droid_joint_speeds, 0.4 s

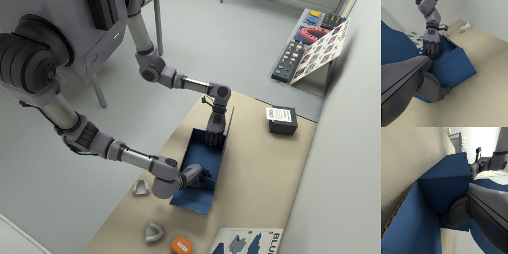R joints -10 -10 92 46 -55 -130, 428 -74 20, 69 9 -72, -5 100 7, 0, tips 13 40 123, 21 54 125, 5 52 126, -11 51 122, -29 53 109. L joints 5 2 82 49 -87 -91, 399 140 20, 1 -18 -98, -4 98 -18, 5, tips 15 -39 122, 22 -59 124, 5 -60 124, -12 -61 121, -31 -63 109. Torso joints 651. Base. Camera 479 -512 944, -16 59 -79, 96 29 3

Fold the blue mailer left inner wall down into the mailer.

[0.00, 0.00, 0.00, 0.00, 0.00, 0.00, 1.00, 0.000, 0.000, 0.000, 0.000, 0.000, 0.000, 0.000, 0.000, 0.000, 0.000, 0.000, 0.000, 0.000, 0.000, 0.000, -0.01, -0.28, 0.10, -0.77, -0.06, 0.12, 1.00, 0.000, 0.001, 0.002, 0.000, 0.000, 0.000, 0.000, 0.000, 0.000, 0.001, 0.004, 0.002, -0.002, 0.004, -0.001, 0.000, 0.000, 0.000, 0.000]
